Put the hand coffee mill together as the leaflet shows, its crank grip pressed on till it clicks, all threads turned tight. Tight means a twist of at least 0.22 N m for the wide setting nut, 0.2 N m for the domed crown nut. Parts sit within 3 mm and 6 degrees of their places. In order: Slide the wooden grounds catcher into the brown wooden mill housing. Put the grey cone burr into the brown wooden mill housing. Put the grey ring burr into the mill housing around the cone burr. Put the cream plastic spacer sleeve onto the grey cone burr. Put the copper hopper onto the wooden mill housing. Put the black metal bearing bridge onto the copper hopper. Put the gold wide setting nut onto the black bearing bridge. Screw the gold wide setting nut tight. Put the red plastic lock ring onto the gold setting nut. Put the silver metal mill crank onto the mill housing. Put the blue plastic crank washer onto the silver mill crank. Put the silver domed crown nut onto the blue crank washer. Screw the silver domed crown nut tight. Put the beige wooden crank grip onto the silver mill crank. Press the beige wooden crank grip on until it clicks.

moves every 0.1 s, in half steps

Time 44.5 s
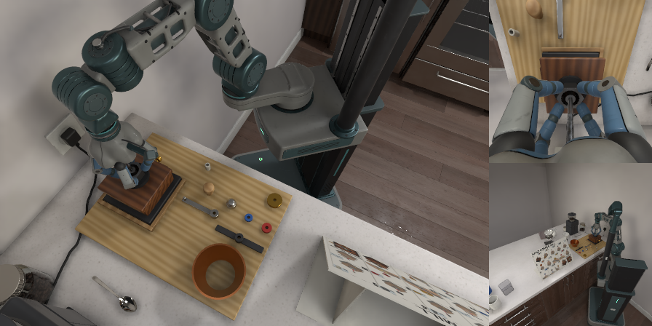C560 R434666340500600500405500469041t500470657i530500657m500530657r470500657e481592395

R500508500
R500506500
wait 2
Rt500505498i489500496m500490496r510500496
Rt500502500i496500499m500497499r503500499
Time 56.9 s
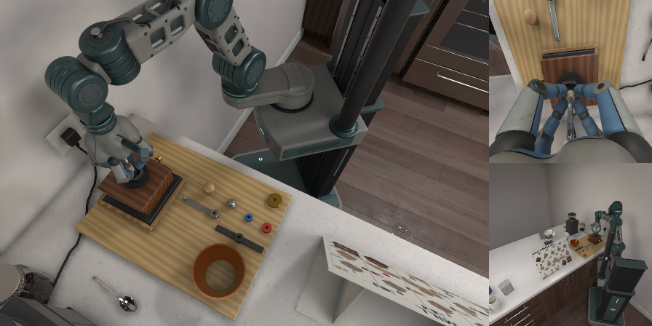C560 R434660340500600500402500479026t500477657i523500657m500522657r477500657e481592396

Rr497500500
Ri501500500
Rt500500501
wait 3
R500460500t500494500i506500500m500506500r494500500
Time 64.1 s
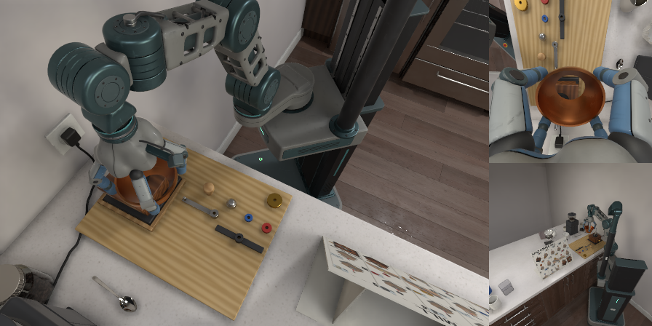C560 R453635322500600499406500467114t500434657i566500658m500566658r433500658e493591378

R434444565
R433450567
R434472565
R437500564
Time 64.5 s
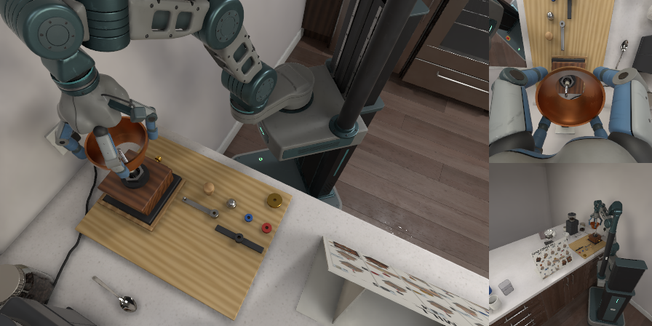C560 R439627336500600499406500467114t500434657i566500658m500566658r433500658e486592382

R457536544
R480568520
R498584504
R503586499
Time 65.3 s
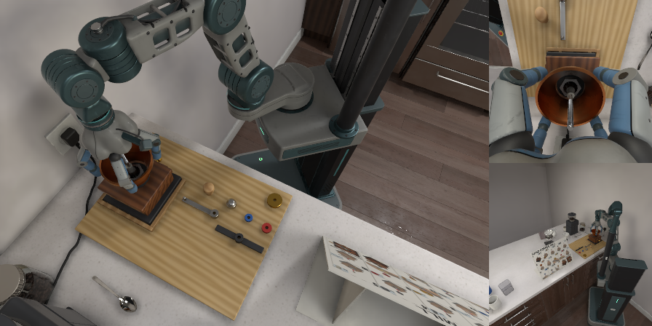C560 R435657340500600500406500467114t500434657i566500658m500566658r433500658e487590390

hold
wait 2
R500500500
R498502499
R498506499
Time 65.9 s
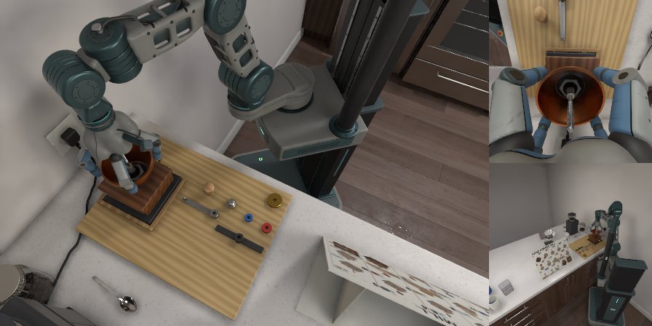C560 R435657340500600500406500467114t500434657i566500658m500566658r433500658e487590390

R498508499
R500508500
R502506501
R502508501
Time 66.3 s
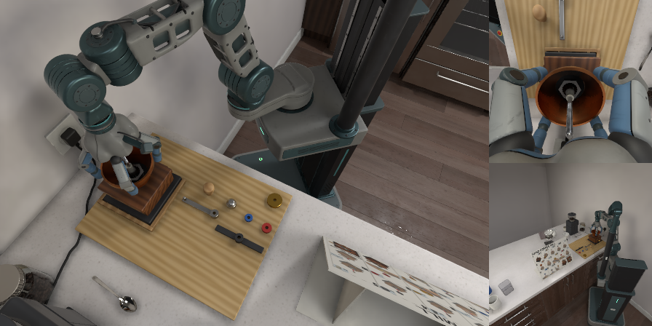C560 R435659340500600500406500467114t500434657i566500658m500566658r433500658e487590390

R499508502
R499508502m499479499
R500508500m499479499
R500506500m499479499
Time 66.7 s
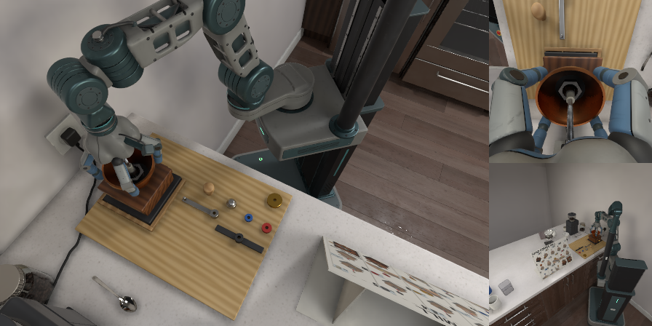C560 R434661340500600500406500467114t500434657i566500658m500566658r433500658e486590390

R500504500m499479499
Rm499479499
R500500500m499479499r520501499
Rm499479499r520501499
Rt500512500i484501500m499481499r518501500
Rt500505500i493500500m499491500r508500500
Rt500499500i501500500m500501500r499500500
Rt500497500i503500500m500503500r497500500
Rt500496500i504500500m500504500r496500500
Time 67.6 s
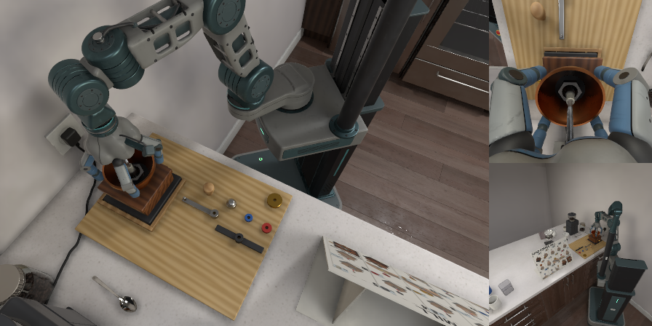C560 R434661340500600500406500467118t500432657i568500658m500568658r431500657e486590390

Rt500490500i510500500m500510500r491500500
Rt500492500i508500500m500508500r493500500
Rt500495500m500505500
hold
hold
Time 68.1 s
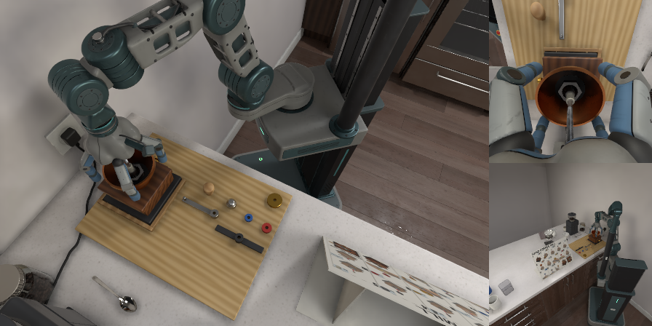C560 R434661340500600500406500467135t500423657i576500658m500576658r424500658e486590390

R500460500t500509500i493500500m500493500r508500500
R500420500t500512500i489500500m500489500r511500500
R502400501t500512500i489500500m500489500r511500500
R504404500500500500500t500512500i490500500m500489500r511500500
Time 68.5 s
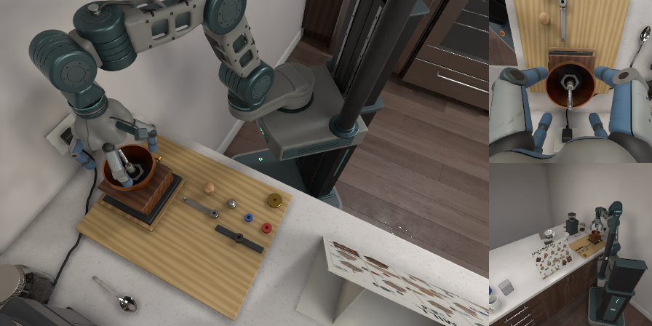C560 R435645340500600500406499467112t500435657i566500658m500566658r434500658e487590390

R527424488496500505500t500512500i489500500m500489500r511500500
R558450473490500509500t500512500i489500500m500489500r512500500
R580490463485500513500t500512500i489500500m500489500r512500500
R588524460481500513500t500512500i488500500m500488500r512500500e560484557
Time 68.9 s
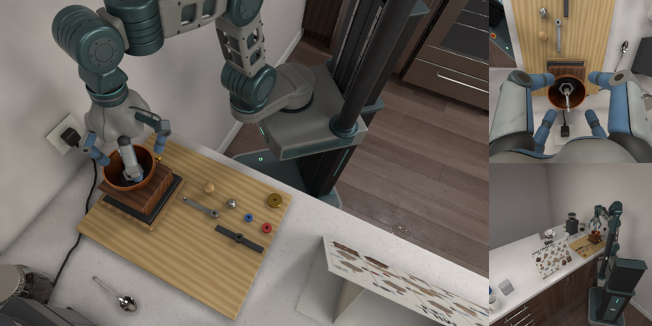C560 R447638334492599491406490467084t500451658i554500658m500553658r448500658e496587392

R585550461477502512500t500512500i488500500m500488500r512500500e549490567
R581560464476502509500t500512500i487500500m500487500r512500500e542494564
R582564462475500507500t500512500i487500500m500487500r513500500
R582566462473498506500t500511500i486500500m500487500r513500500
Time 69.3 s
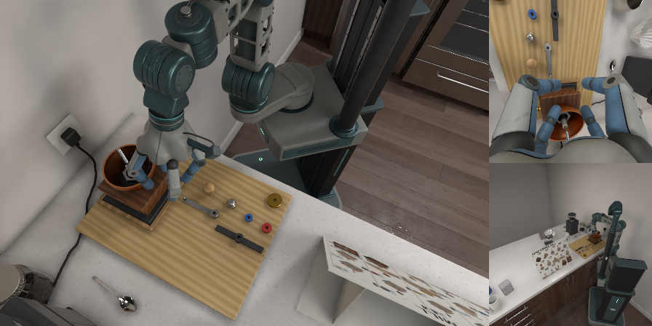C560 R464651325485596475407478471053t500466658i539500658m500538658r462500658e505586405

R581566464472498503500t500505500i488500500m500489500r507500500
R581566464473498501500t500503500i493500500m500494500r506500500
R580568463474498500500t500503499i496500498m500496498r504500498
R575566463475498498500t500506498i493500497m500493497r509500497
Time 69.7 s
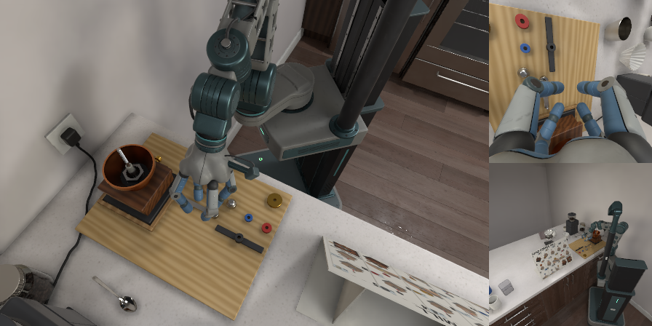C560 R481665317484589457408471475039t500472657i529500657m500530657r470500657e510587411

R561556470492498492500t500501500i499500500m500499500r502500500
R548544475513498490500t500498501
R536538477529498489500
R533536480534498487500
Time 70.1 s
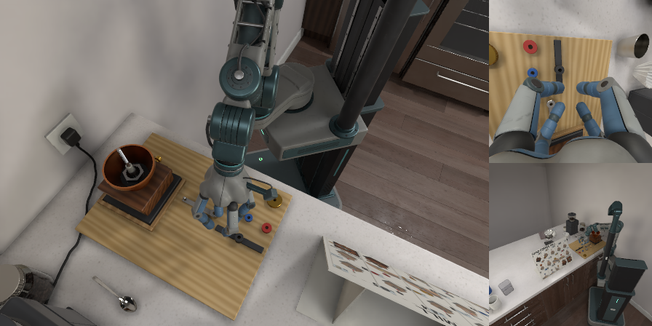C560 R491675312491594467406481471039t500471657i528500658m500529657r472500657e510586401

R533534480536500487500
R531536479537500490500
R531536479537500490500
R528534482534500491500
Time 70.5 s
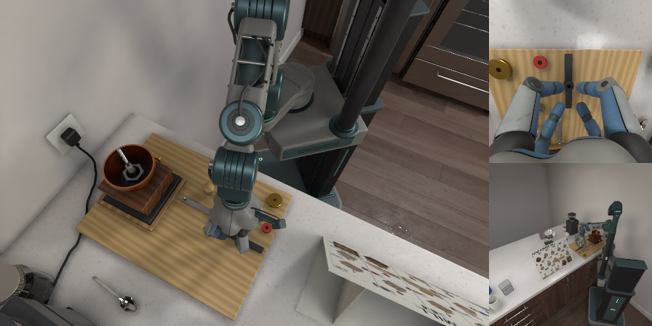C560 R498682308499600494405497468039t500471658i528500658m500529658r472500657e509588380

R518522488521500496500
R508508497507500499500
hold
hold
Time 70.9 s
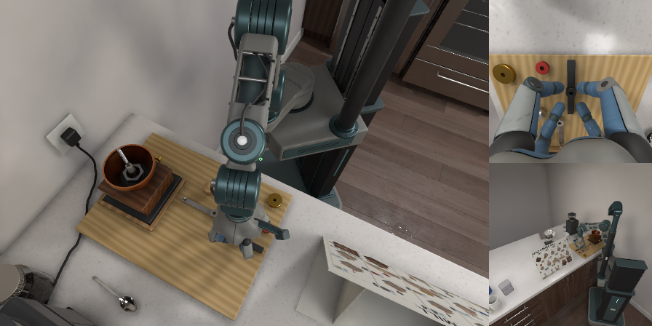C560 R499684308500600500405500468039t500471658i528500658m500529658r472500657e510590372

hold
R498510499
R498518499
R498524499
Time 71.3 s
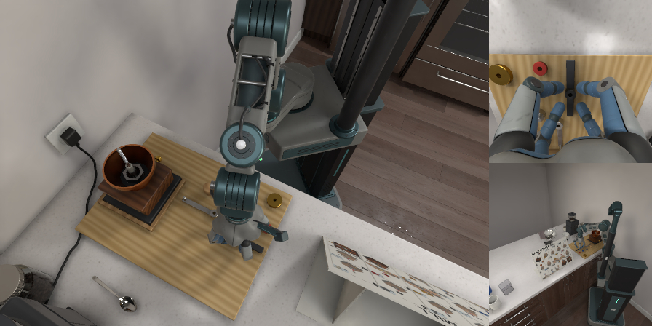C560 R499687307500600500405500468039t500471658i528500658m500529658r472500657e510590371

R500522500
R500514500
hold
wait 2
Rt500505500i494500500m500495500r505500500
